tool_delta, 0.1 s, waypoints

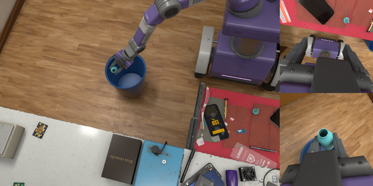R -261 1284 619, -64 73 -25, -69 -40 61, 34. L 464 894 321, 0 100 0, -97 0 24, 94. Camera 1762, -9 93 35, 100 9 0

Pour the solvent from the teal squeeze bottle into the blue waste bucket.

R441541523501494479498 L500500500
